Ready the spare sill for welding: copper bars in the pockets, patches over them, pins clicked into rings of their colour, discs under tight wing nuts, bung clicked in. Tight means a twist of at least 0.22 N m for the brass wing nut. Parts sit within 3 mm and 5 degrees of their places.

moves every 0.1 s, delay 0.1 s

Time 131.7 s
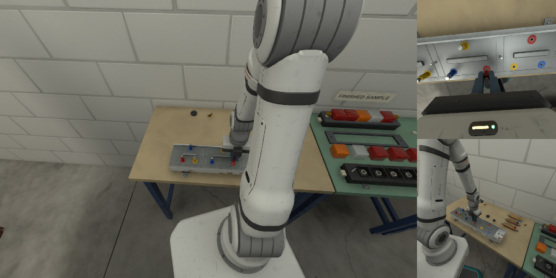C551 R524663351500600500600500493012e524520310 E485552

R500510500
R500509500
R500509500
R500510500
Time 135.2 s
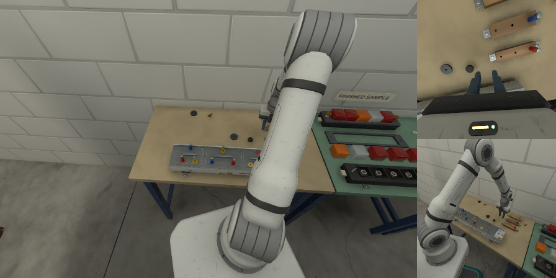C551 R568664394499600500597501474026e546537334 E485552

R539506539501504499500
R540506539501504500500
R539505539500505500500
R539505539500505500500
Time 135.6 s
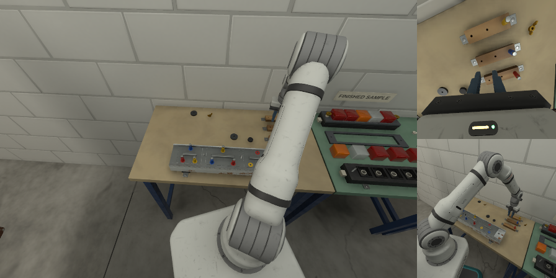C551 R585666410500600500595500468026e555550343 E485552

R538506538501505499500
R535506534501505499500
R529505529501504500500
R520506521501502500500
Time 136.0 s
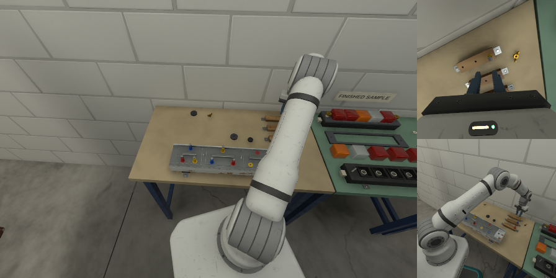C551 R602669427500600499592500460026e563566352 E485552

R512507513
R506505505
hold
R500500500
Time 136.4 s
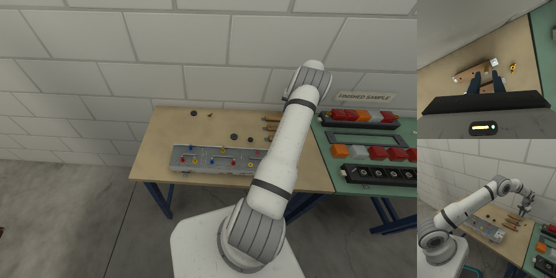C552 R606671431500600500591500459026e567576355 E485552

hold
hold
hold
hold
R500508500
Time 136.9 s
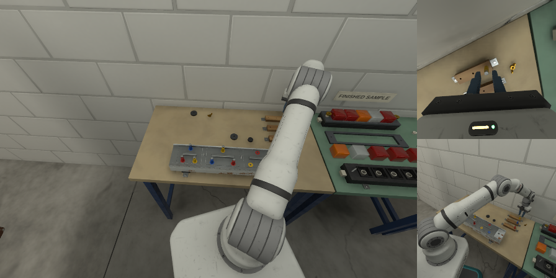C551 R606671431500600500591500459026e567576355 E485552

R499517500
R499520500
R500515500
R500509500
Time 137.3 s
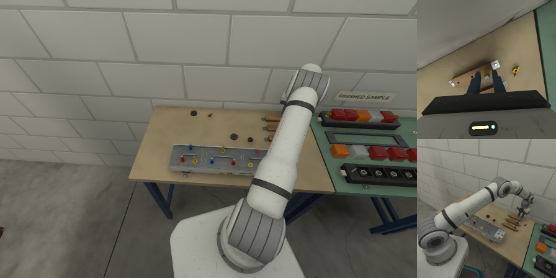C552 R606678431500600500591500459026e567579356 E485552

R501505500
R500502500
hold
hold
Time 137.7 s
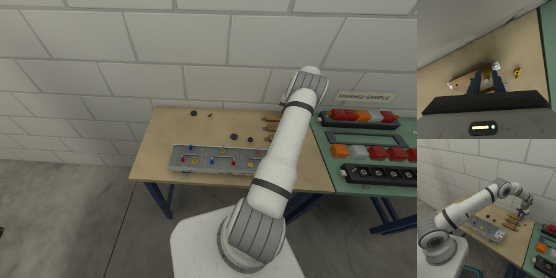C552 R606680431500600500591500459026e568580357 E485552

R500499500500500500474
hold
hold
hold
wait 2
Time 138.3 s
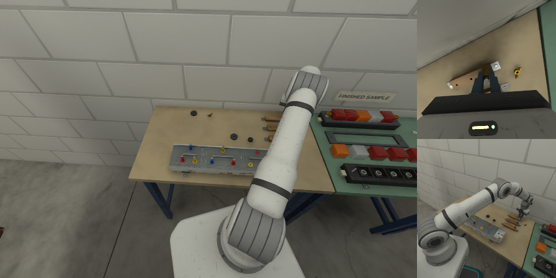C551 R606680431500600500591500459012e568580357 E485552

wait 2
R500491500
R499482498
R495477493
R489479486500499500500
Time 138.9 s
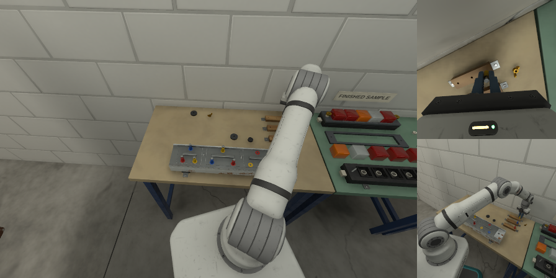C552 R606676431500600500591500459011e567578356 E485552

R481483475499497500500
R474487465499495500500
R469489458500495500500
R467489457500495500500
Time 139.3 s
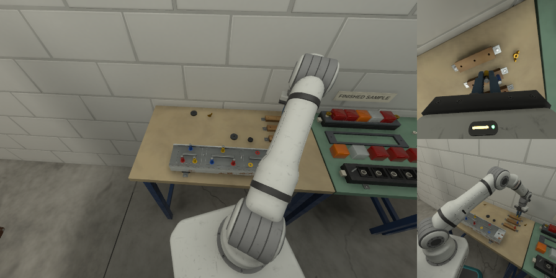C552 R599669422500600500593500463011e563563350 E485552

R467490457499495500500
R467491456499495501500
R467491456499495501500
R467490456500495500500
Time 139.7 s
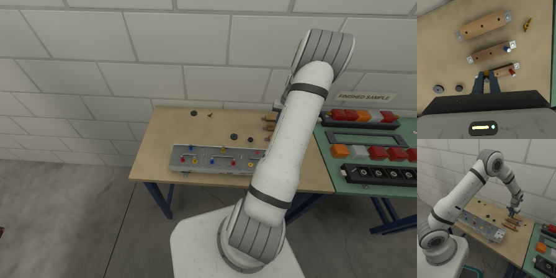C552 R585665404500600500595500470011e555546339 E485552

R467490457500494500500
R467490457499494500500
R468490457499495501500
R468490457500495501500
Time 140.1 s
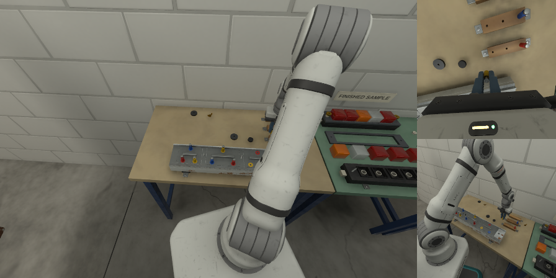C551 R572661386501600500597499478011e547533328 E485552

R468492456500495500500
R467494456499495500500
R467499457499495500500
R468504458499495501500
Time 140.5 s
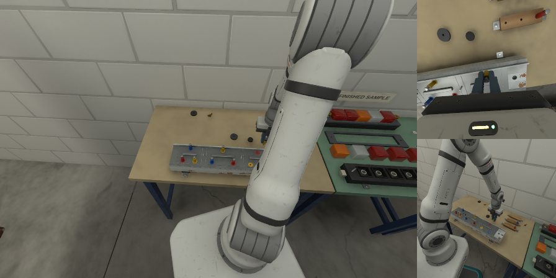C551 R558658368501600500599500484011e539524315 E485552

R472506463500495501500
R477506469500495500500
R484507478
R490508487
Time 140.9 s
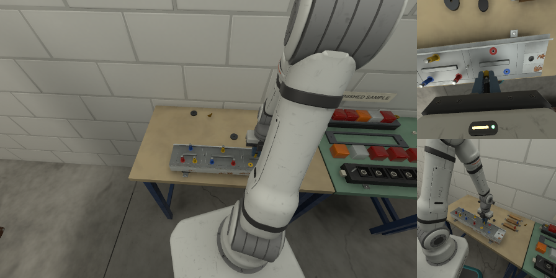C551 R546660353500600500600500492011e534520308 E485552

R496506495
hold
hold
R500499500
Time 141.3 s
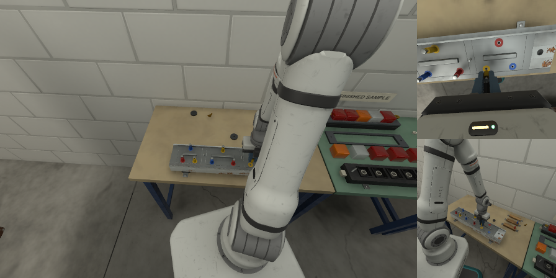C551 R543662349500600500600500492011e533520308 E485552

hold
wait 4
R500505500
R500510499
R500512499
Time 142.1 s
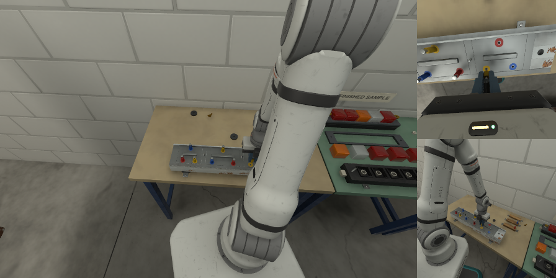C551 R543663349500600500600500492011e533520309 E485552

R500510500
R500509500
R500509500
R500510500
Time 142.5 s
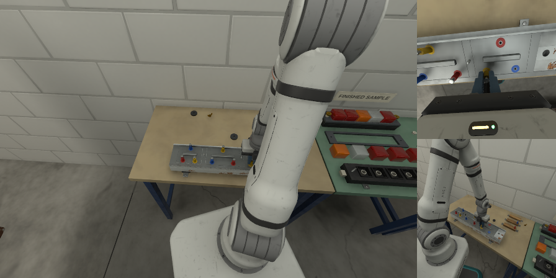C551 R543667349500600500600500492011e534522313 E485552

R500510500
R500510500
hold
R500503500
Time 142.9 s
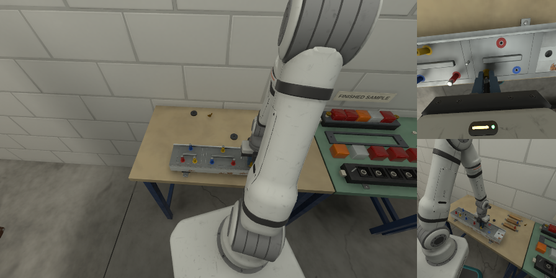C551 R543669349500600500600500492011e535524316 E485552

R500500500
R500499500
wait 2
R500499500500500500511
hold
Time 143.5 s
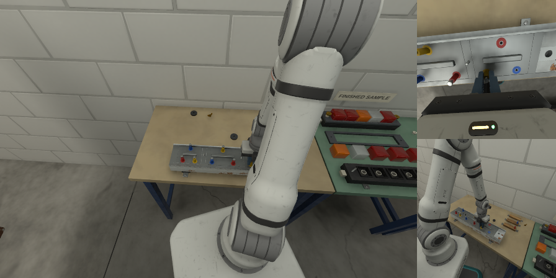C551 R543669349500600500600500492011e535523315 E485552

hold
hold
hold
hold
R500491500
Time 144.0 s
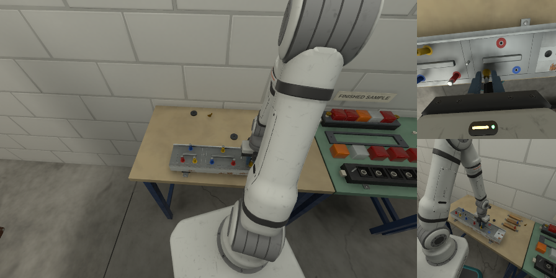C551 R543668349500600500600500492022e535523315 E485552

R501482501
R504477503500501500500
R509479506500502500504
R519487514500503500500
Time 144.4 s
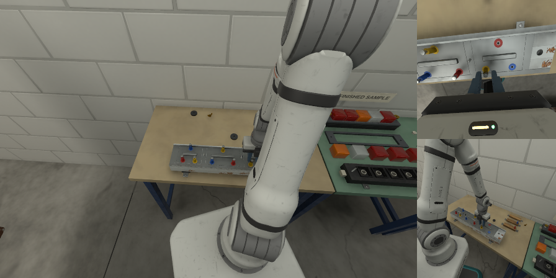C551 R544662350500600500600500492022e533521309 E485552

R528495522500505500500
R537502528500506500500
R541506531500507500500
R542507532500507500500
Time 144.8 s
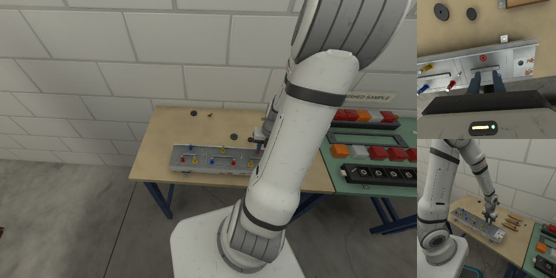C552 R557660359500600500599500485026e538522310 E485552

R542507532500507500500
R542508532500507499500
R542508532500507499500
R542509532500507500500
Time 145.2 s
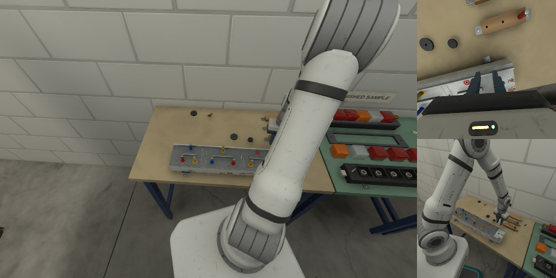C551 R572662371500600500597500476026e548529321 E485552

R542509531500507500500
R542509531501506500500
R540509530501506499500
R536509527500507499500
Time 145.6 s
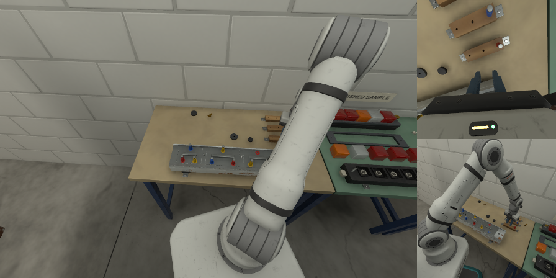C551 R592667385499600500594501466026e558538330 E485552

R529509522500506499500
R520508515
R512508509501501500500
R506505504
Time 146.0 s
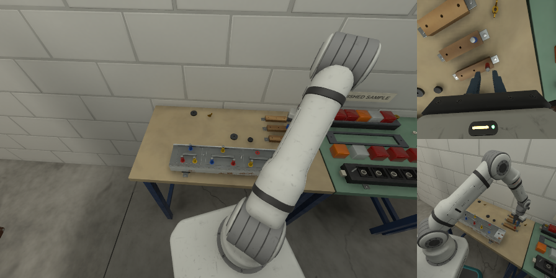C552 R603670393500600500591500459026e565547336 E485552

hold
hold
hold
hold
hold
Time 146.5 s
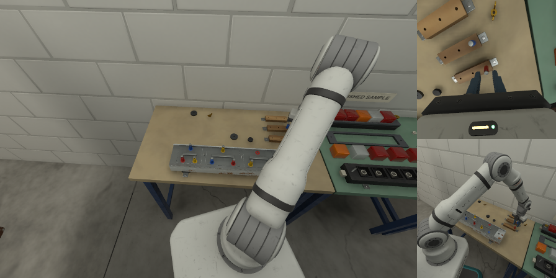C551 R604671394500600500591500459026e566549337 E485552

hold
R499509499
R499517498
R499520499
R500515500
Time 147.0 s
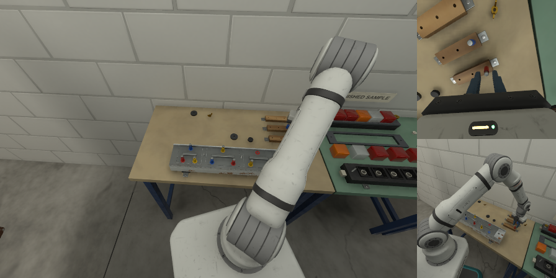C551 R603675394500600500591500459026e567551338 E485552

R500510500
R500505500
R500502500
hold
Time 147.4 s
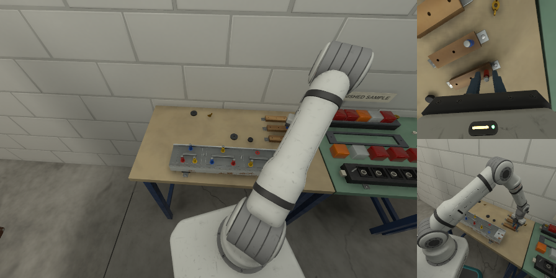C551 R603680394500600500591500459026e568553340 E485552

R500500500500500500474
hold
hold
hold
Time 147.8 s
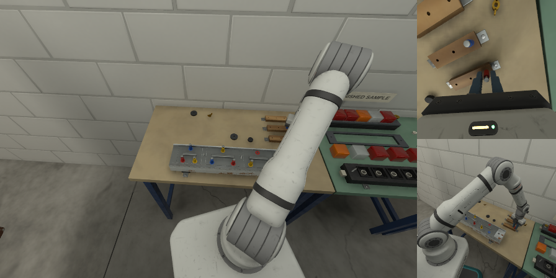C551 R603680394500600500591500459014e568553340 E485552

hold
hold
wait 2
R500491499
R498481499
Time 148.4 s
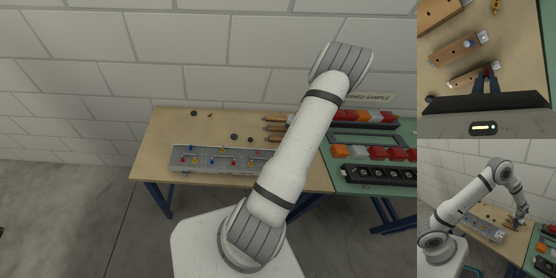C551 R603680393500600500591500459011e568553340 E485552

R493475495500499500500
R484476491500497500500
R472480483500494500500
R462483477499492500500
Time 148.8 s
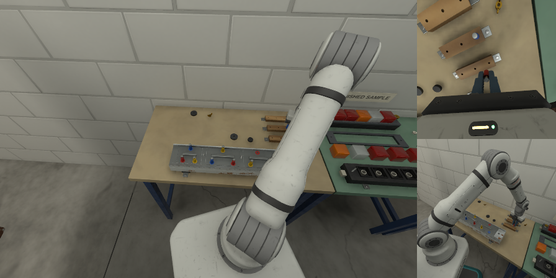C551 R600671392500600500592500461011e564547336 E485552

R456485473499491500500
R454485473500491500500
R454485473500491501500
R454485473500491501500
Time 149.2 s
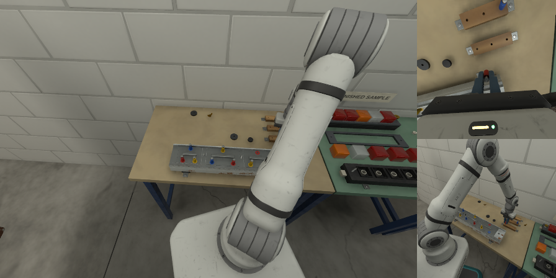C552 R581664380501600500597499474011e554535328 E485552

R454486473499491501500
R455487474499491500500
R461495476500491500500
R468503480500492501500
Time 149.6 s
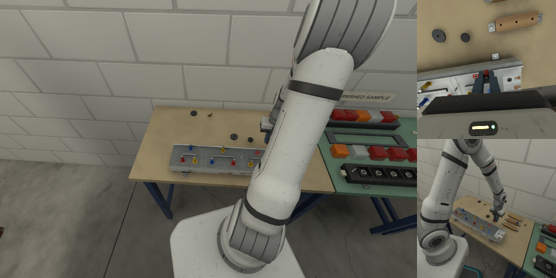C551 R562658369501600500599499487011e542526318 E485552

R479510487500495501500
R488511494
R495507497
R499502499
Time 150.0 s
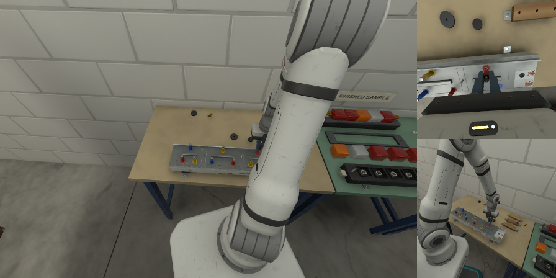C551 R554662365500600500600500493011e538525316 E485552

hold
R500500500
hold
hold
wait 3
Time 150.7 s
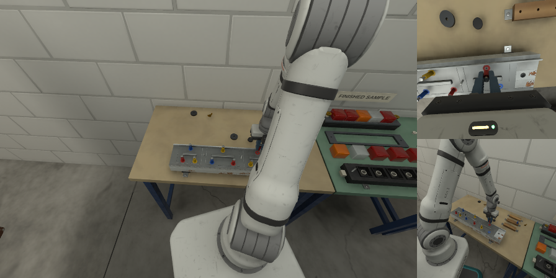C551 R554662364500600500600500493011e538525317 E485552

R500505500
R500510499
R500512499
R500510500
R500509500
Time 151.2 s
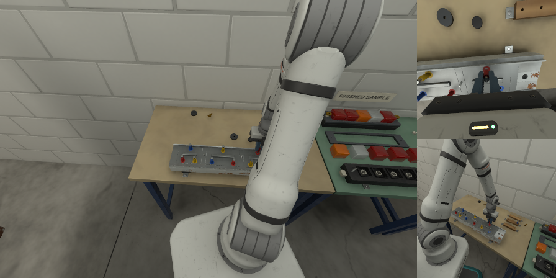C552 R554666364500600500600500493011e539526319 E485552

R500509500
R500511500
R500511500
hold
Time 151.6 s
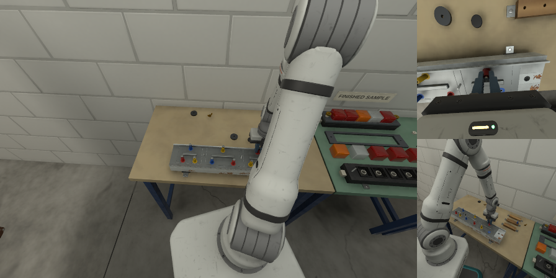C551 R554668364500600500600500493011e540527322 E485552

hold
R500503500
R500500500
R500499500
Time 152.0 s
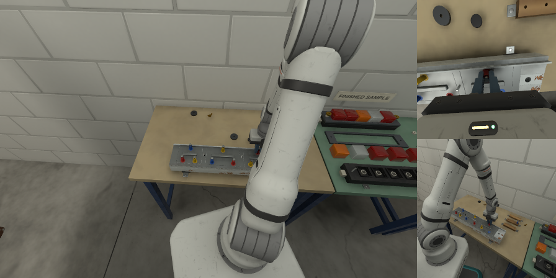C551 R554669365500600501600500493011e540528322 E485552

hold
hold
R500499500500500500511
hold
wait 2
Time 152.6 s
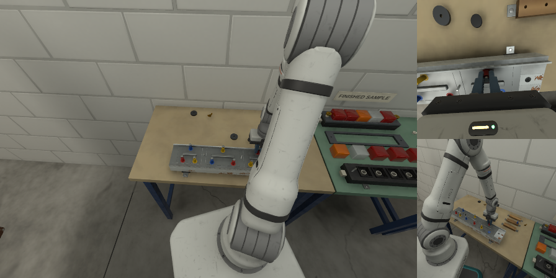C551 R554669364500600500600500493013e540528322 E485552

hold
hold
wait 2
R500491500
R501481501500500500504
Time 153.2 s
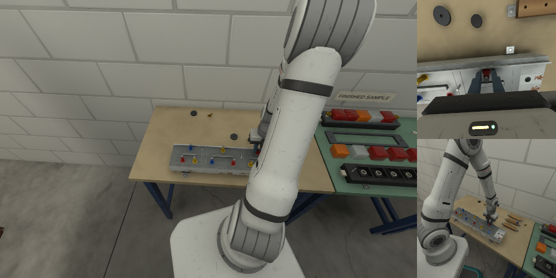C551 R554668364500600500600500493022e540528322 E485552

R504476504500501500500
R510478508
R520488519499502500500
R530497529500503500500
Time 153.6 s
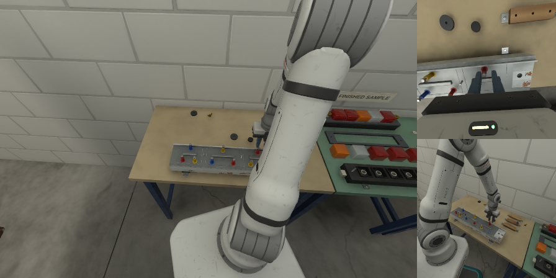C551 R557659367500600500600500492022e539524316 E485552

R537505536500504500500
R540508538500504500500
R540510538500504500500
R540510539500504500500
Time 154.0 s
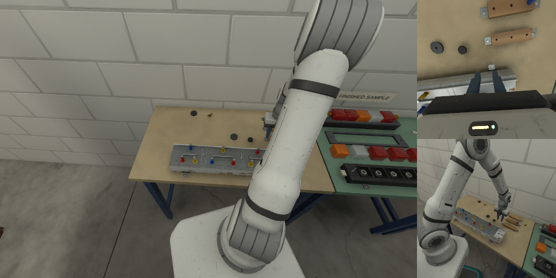C551 R570661379500600500599500487026e546531324 E485552

R541510539500504499500
R541510539500504499500
R540510538501504500500
R539509537501504500500
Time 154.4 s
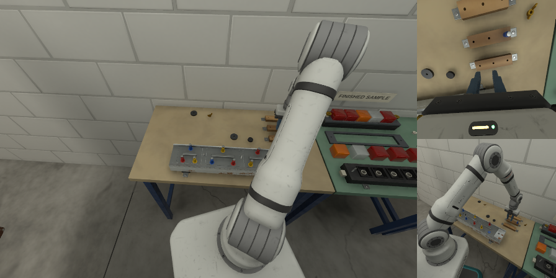C551 R589666397500600499598500480026e556542335 E485552

R536509533500503499500
R530509529500503499500
R521509520
R513508512501501500500
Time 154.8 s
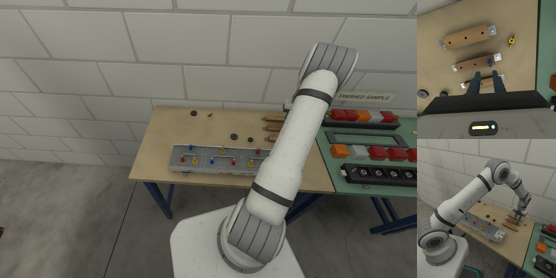C552 R602670410500600499597500476026e564556344 E485552

R505505505
R501502502
hold
hold
